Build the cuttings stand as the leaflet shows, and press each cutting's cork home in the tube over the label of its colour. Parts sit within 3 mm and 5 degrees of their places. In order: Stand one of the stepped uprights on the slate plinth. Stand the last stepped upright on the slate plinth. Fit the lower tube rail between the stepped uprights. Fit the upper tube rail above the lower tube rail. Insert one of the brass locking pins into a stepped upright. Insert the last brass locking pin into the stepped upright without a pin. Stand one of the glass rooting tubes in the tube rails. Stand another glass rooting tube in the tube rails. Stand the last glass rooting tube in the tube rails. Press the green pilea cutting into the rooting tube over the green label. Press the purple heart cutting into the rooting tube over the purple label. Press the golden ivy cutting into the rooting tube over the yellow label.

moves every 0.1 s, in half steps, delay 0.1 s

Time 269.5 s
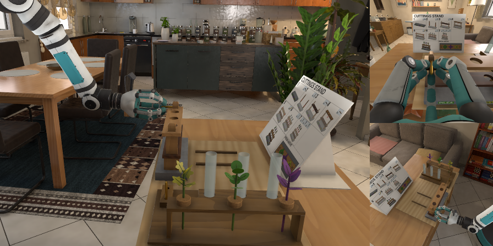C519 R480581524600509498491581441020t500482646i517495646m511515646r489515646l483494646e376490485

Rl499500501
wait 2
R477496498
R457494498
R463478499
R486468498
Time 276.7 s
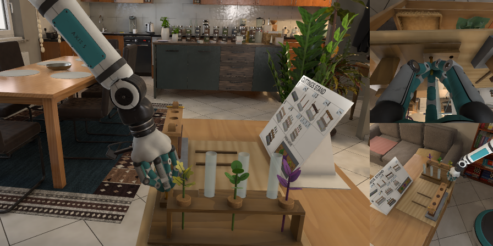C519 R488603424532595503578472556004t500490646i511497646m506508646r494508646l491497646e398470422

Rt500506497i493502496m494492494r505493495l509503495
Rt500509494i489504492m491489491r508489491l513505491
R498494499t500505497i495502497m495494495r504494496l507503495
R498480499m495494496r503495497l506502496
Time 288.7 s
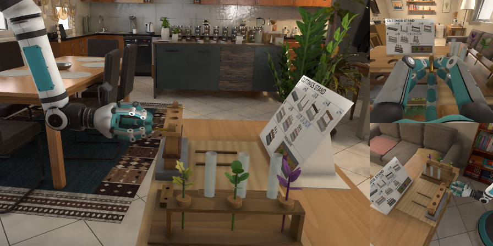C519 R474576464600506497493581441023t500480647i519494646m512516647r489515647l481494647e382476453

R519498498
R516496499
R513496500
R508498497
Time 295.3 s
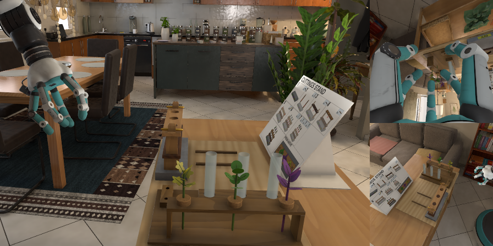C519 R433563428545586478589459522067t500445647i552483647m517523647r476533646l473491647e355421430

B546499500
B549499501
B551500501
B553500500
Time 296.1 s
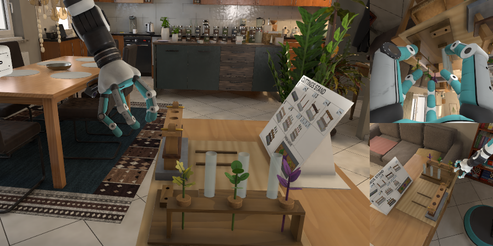C519 R475563428545587478589460522067t500445647i552483647m517523647r476533646l473491647e397421430

B545500500
B541500500
B535500501
B529500501
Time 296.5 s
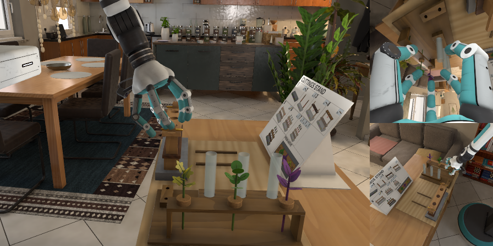C519 R494563428545587478589460522067t500445647i552483647m517523647r476533646l473491647e416421429

B523499500
B517499500
B509500500
hold
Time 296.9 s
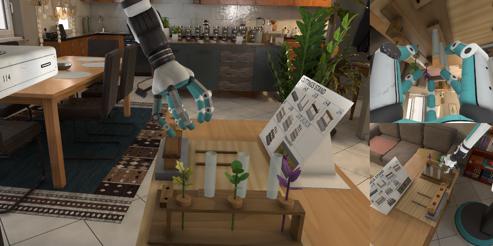C519 R505563427545587478589460523067t500445647i552483647m517523647r476533646l473491647e426421429

hold
hold
hold
hold
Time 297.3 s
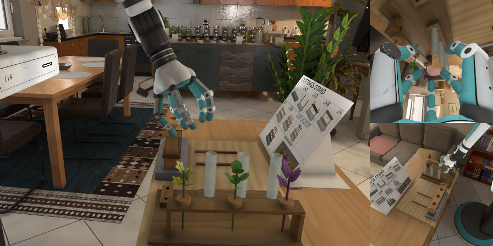C519 R505563428545586478589459523067t500445647i552483647m517523647r476533646l473491647e427421429

hold
hold
R513520500
R530542503
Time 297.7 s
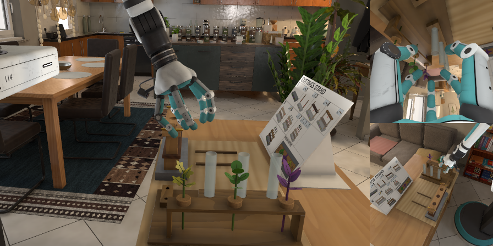C519 R505563428545587478589460523067t500445647i552483647m517523647r476533646l473491647e427421429

R530552501
R522544499
R508526497
hold
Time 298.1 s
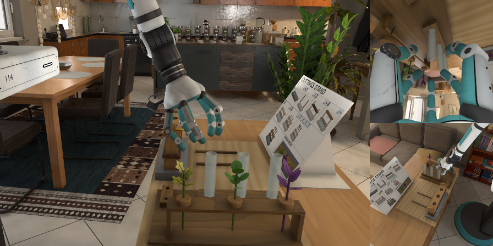C519 R511573428545587478589460522067t500445647i552483647m517523647r476533646l473491647e437428431

R497498497
hold
hold
hold
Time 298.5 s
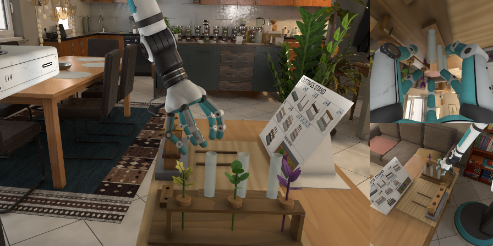C519 R512574428545586478589460523067t500445647i552483647m517523647r476533646l473491647e438429431

R506520496
R512542492500502500500
R512548492
R509536495
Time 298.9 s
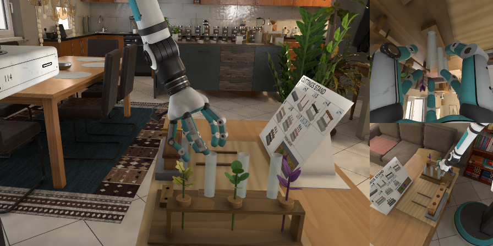C519 R514580427545587477589460522067t500445647i552483647m517523647r476533646l473491647e442432432

R503518497
hold
hold
Rm496495501l506502501
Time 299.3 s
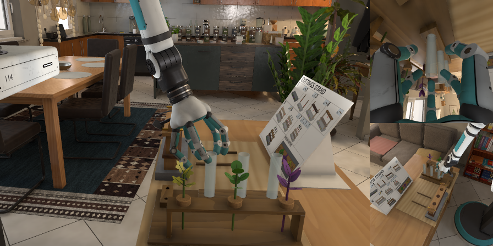C519 R515584427545587477589460522067t500445647i552483647m517523647r476533646l473491647e446436432

hold
Rm496495500l506502500
R497498497m495494499l507502499
Rm496495499l506502499
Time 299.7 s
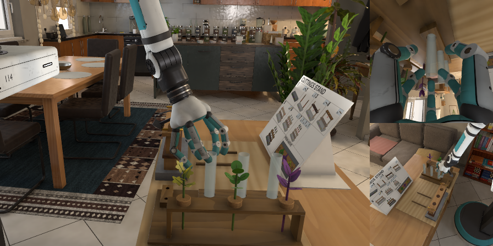C519 R515584427545587477589460522063t500445647i552483647m513518647r476533646l479493647e446436432

Rm496494499l507502499
Rm495493498l507503499
Rm494493498l508504498
Rm493491496l510505496
Rm491489493l513506493
Rm490490493
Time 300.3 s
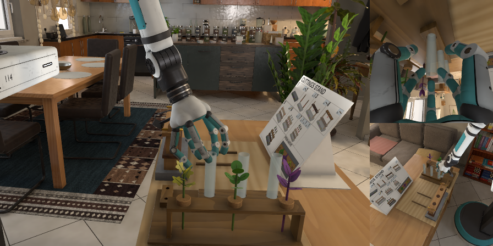C519 R515583427545586477589460522061t500445647i552483647m513516649r476533646l481493649e446436432

hold
R498496499
R498474499
R499446497
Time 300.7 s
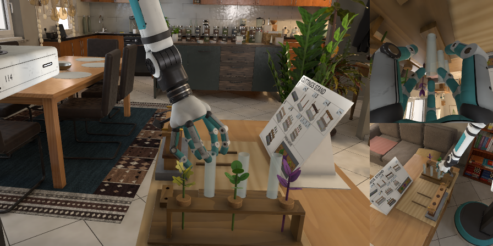C519 R515583427545586477589460522061t500445647i552483647m513515649r476533646l482493649e446436432

R497422497
R496408498
R497398503
R495394511500498500500
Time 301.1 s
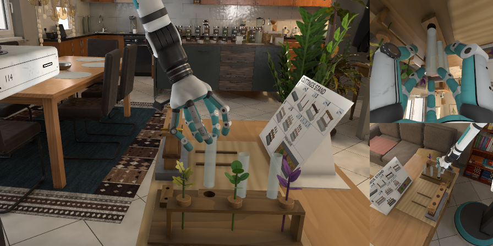C519 R515568427545586478589459522061t500445647i552483647m513515649r476533646l482492649e436426430

R491394524500496500500
R483400541500494500500
R476416562500490500500
R470436579500488500500
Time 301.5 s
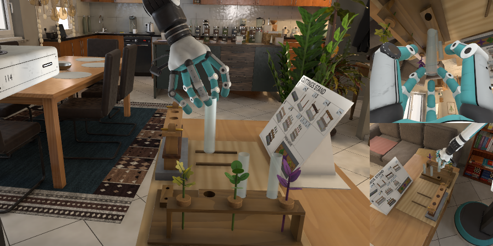C519 R513546432546586479588459524061t500445647i552483647m513515649r476533646l482492649e418416428

R467458591500486500500
R466476599500484500500
R464490602500484500500
R464496602502484501500
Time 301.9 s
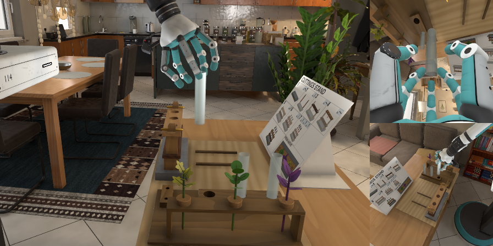C519 R507537452548586483585459533061t500445647i552483647m513515649r476533646l482492649e409414430

R462500601502484501500
R462500601500482500500
R463500604500482500500
R464500602502484501500
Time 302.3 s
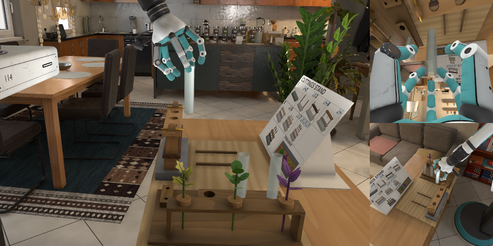C519 R500537474550586489580459543061t500445647i552483647m513515649r476533646l482492649e408414436

R464500602502484501500
R462500601500484500500
R463506600500484500500
R466514592502484501500
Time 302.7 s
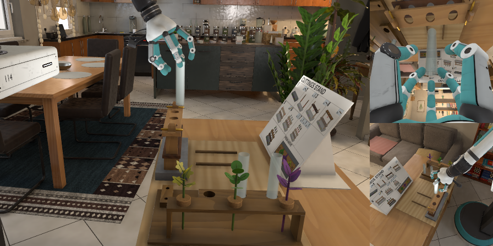C519 R493537497550586494575460553061t500445647i552483647m513515649r476533646l482492649e408416444

R479530561502490501500
R490540526
R496530505
hold
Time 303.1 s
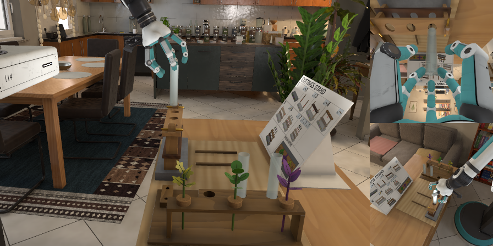C519 R489544512550586498571460558061t500445647i552483647m513515649r476533646l482492649e411421454

hold
hold
R502506496500498500500
R504514495498498499500
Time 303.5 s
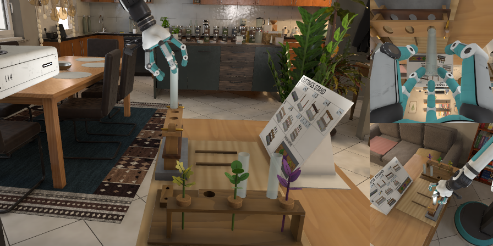C519 R489545512550586499571460558061t500445647i552483647m513515649r476533646l482492649e412421454

R503516497
R501514498
R498520499
R497528497
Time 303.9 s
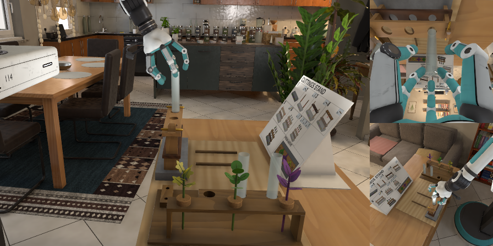C519 R490548512551586498570460559061t500445647i552483647m513515649r476533646l482492649e413422455

R497544497
R499554497
R498558499
R498554499
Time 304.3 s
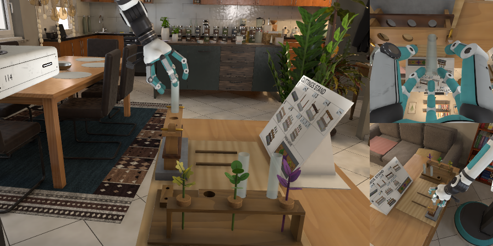C519 R490559512551586498570460559061t500445647i552483647m513515649r476533646l482492648e418428461

R496550498
R497546497
R497546497
R499548497
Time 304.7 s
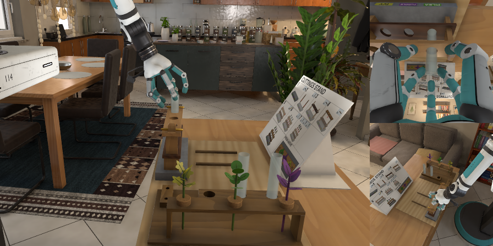C519 R490569512551586498570460559061t500445647i552483647m513515649r476533646l482492648e421432465

R498542499
R496532498
R497514497
hold
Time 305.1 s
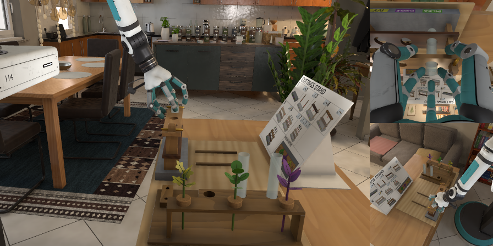C519 R490578512551586498570460559061t500445647i552483647m513515649r476533646l482492648e424437470

R499498497m491491494l511507494
Rm492493495l508506495
Rm494494496l507505496
Rm494495496l506505497
Rm502503500l494498500
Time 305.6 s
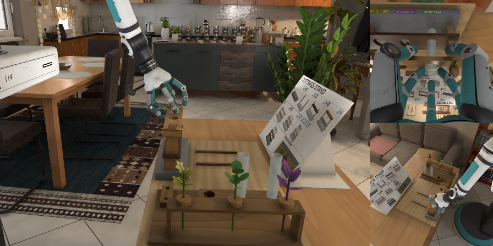C519 R490579512551586498570460559061t500445647i552483647m512516649r476533646l482492648e425438470

Rm503504500
Rm503505501l494498500
Rm501502501l495498500
Rm499499500l498499500
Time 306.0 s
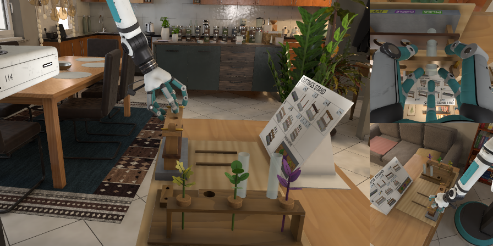C519 R490579512551586498570460559064t500445647i552483647m515519649r476533646l477490648e425438470

Rl500500501
Rm499498500l502501501
hold
hold
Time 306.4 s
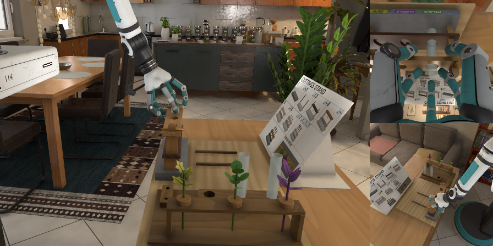C519 R490579512551586498570460559063t500445647i552483647m514518649r476533646l475489649e425438470

Rm500500499l500500499
Rm500501499l498501499
Rm501501498
Rl498501499
R493484497
R486458498
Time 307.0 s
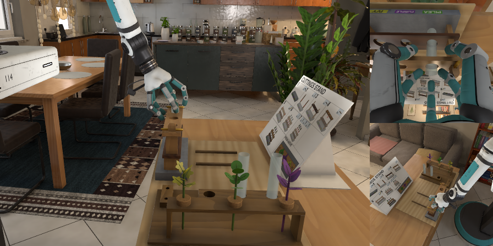C519 R490578512551586498570460559063t500445647i552483647m514518647r476533646l475491648e425438470

R483434488500502500500m500501500
R490424469500504500500l499500499
R510438445500508500500m500501500
R533468423500512500500
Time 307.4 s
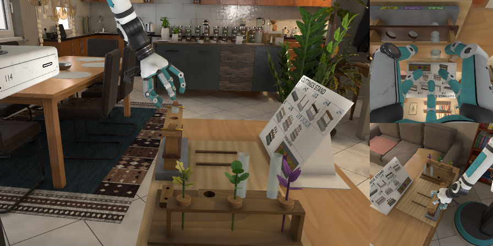C519 R488565508551586498571460557063t500445647i552483647m514519647r476533646l474491647e419430464

R547492412500514500500l499500500
R552500410500514500500
R553502408500514500500
R551502407500514500500
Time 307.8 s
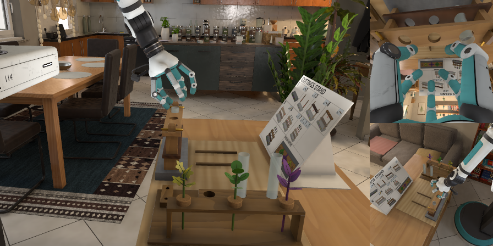C519 R497563489550586493577460550064t500445647i552483647m514519647r476533646l473491647e422426455

R551502407500514500500
R551500407500516500500
R551500407501516498500
R551502409501514498500
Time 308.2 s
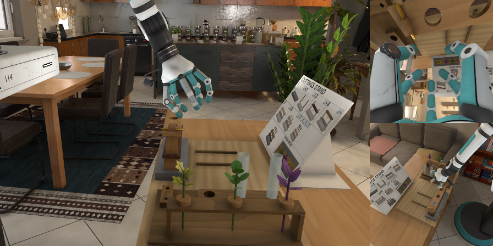C519 R510564467548587487582460540064t500445647i552483647m514519647r476533646l473491647e429426445

R551502409500514500500
R551500409500514500500
R553500408501514498500
R553502408501514498500
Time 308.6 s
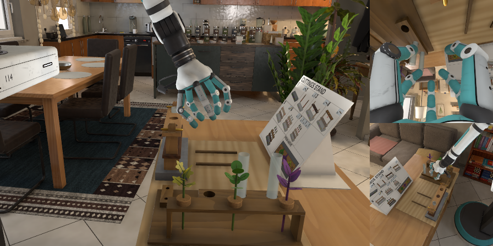C519 R519565450547587484586460532064t500445647i552483647m514519647r476533646l473491647e434427439

R550508411500514500500
R549516417500512500500
R543528436498508499500
R528540462
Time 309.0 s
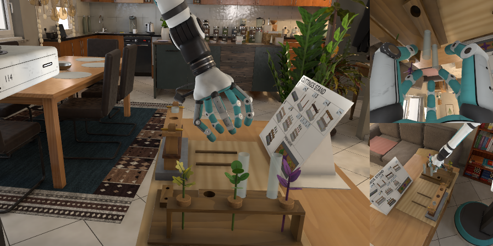C519 R531569430545587479588460524064t500445647i552483647m514519647r476533646l473491647e443433431

R513536486501502498500
R503518495501502498500
hold
R498496499
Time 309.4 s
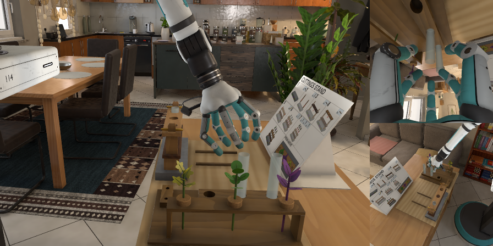C519 R533574428545587479588459523064t500445647i552483647m514519647r476533646l473491647e447436430

hold
R501510498
R503532495
R503544493
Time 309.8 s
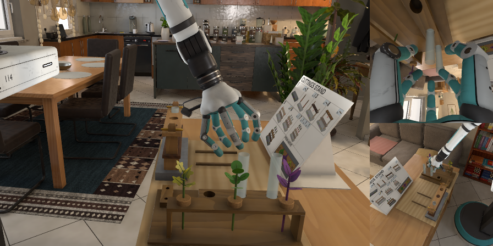C519 R533576428545586479588459523064t500445647i552483647m514519647r476533646l473491647e447437431

R506540492
R504526495498500499500
hold
R498500499500500500500
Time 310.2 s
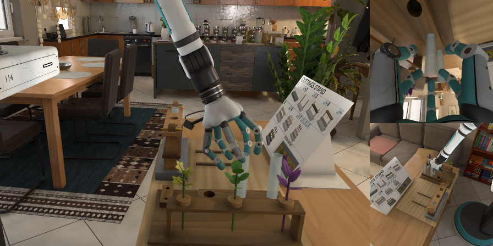C519 R535583427545586478588459523064t500445647i552483647m514519647r476533646l473491647e452443431

hold
R497498497
Rm496495500l506502501
hold
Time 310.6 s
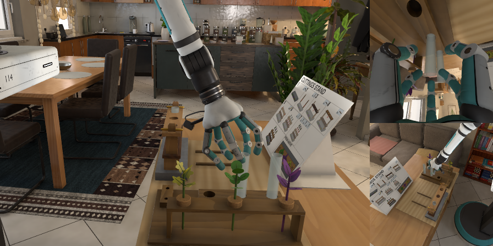C519 R535583427545586478588459523064t500445647i552483647m514519647r476533646l473491647e453443431

Rm496495499l506502500
Rm498497499l507502499
Rm496495499l506502500
Rm495494498
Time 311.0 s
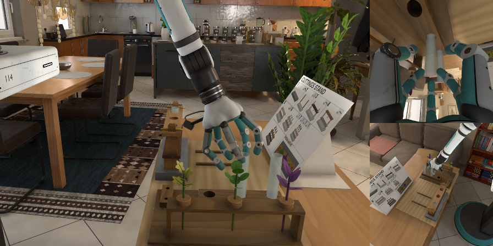C519 R535583427545586478588459523061t500445647i552483647m512516647r476533646l479493648e453443431

Rm494494498l507503499
Rm492492496l508504498
Rm491491494
hold
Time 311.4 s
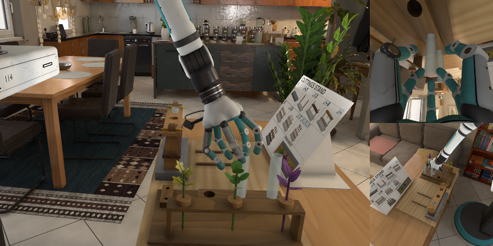C519 R535583427545586478588459523060t500445647i552483647m511514648r476533646l479493650e452443431

hold
R499476497
R499448497
R498424499
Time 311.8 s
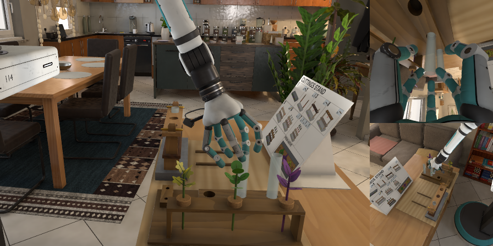C519 R535580427545586478588459523059t500445647i552483647m511513648r476533646l478492651e452442431

R496414498
R496404500
R494400504
R486398516500498500500
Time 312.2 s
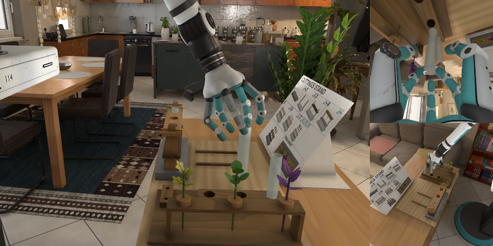C519 R534561427545586478588459523058t500445647i552483647m510512647r476533646l478492651e442431429

R477402527500494500500
R465414543500490500500
R455428559500488500500
R446450570500488500500
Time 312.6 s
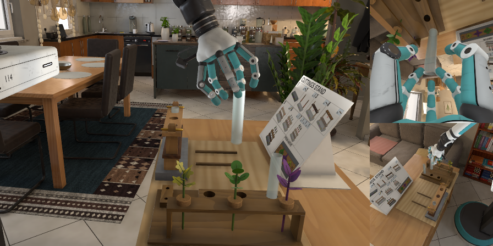C519 R529542435547586481587459528058t500445647i552483647m510512647r476533646l478492651e427421429

R441468576500486500500
R437484579500484500500
R436492581500484500500
R436498583502484501500
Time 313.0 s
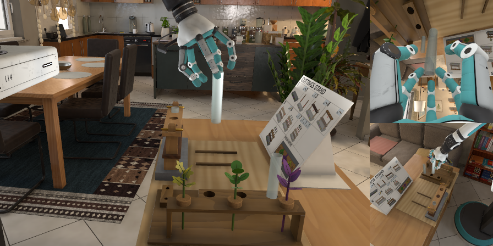C519 R517536452549586485583459537058t500445647i552483647m510512647r476533646l478492651e416416431

R436500583502484501500
R436500583500482500500
R436500583500482500500
R436500583502484501500
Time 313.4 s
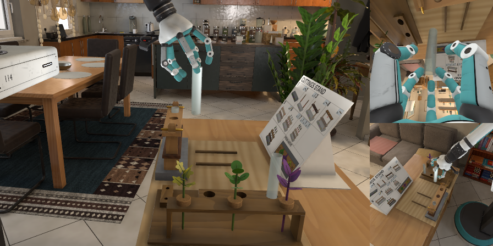C519 R504536471551586491578459547058t500445647i552483647m510512647r476533646l478492651e410414435

R436502581501484503500
R439508580502484501500
R445516572502486501500
R462530544500490500500
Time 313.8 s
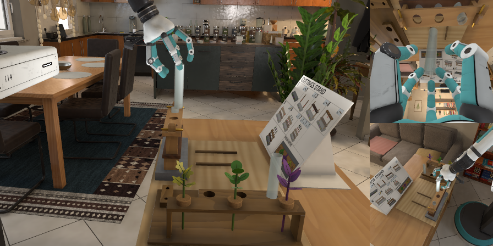C519 R492538489551586497572459555058t500445647i552483647m510512647r476533646l478492651e406414439

R483540518
R494530504502498501500
R498510499
hold
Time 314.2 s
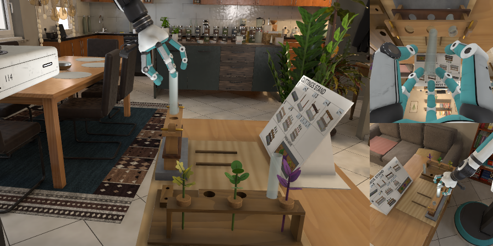C519 R488545494551586499571459558058t500445647i552483647m510512647r476533646l478492651e408416444

hold
R500498500495500502500
R501500503488500501500
R501504503488500501500
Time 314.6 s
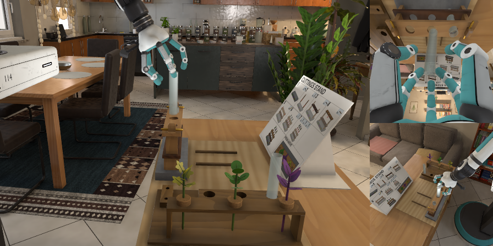C519 R489544494550587497571461559058t500445647i552483647m510512647r476533646l478492651e408416444

R500506500491500500500
R499502497496500500500
hold
hold
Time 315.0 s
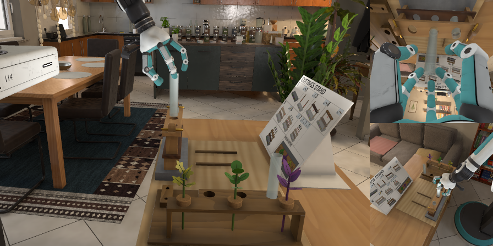C519 R489546494549587492571465561058t500445647i552483647m510512647r476533646l478492651e410418447

hold
R498508499
R497520501
R498530499
